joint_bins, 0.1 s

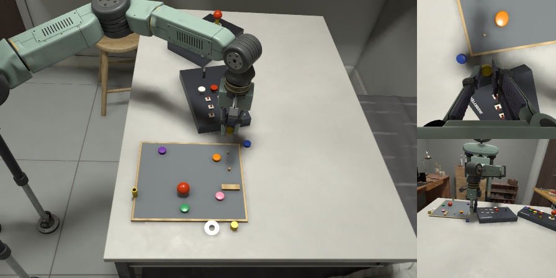R joints -33 102 91 73 78 93 64, 837 -46 50, 0 0 -100, -97 25 0, 20. Torso joints 575. Camera 649 -707 789, 13 64 -76, 99 -11 7

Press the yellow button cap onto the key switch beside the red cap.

125 130 127 128 126 130 120 22 128
